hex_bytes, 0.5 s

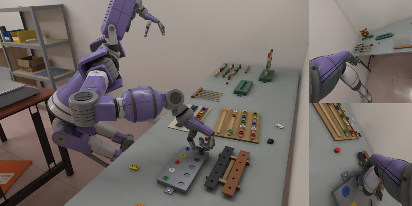R 139 519 654, -4 95 -29, 99 0 -12, 0, tips 18 38 106, 19 51 108, 7 44 69, -10 41 61. L -15 232 1539, 0 100 0, -99 0 -13, 96, tips 15 12 123, 21 -106 124, 4 -106 125, -13 -107 122. Camera 541, -3 43 90, 100 6 0

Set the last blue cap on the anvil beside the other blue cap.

80580680A7F39767FFFFF7FF7DE80F800828811800800800800800800800800800800800800000800800800800800800800800800800800800
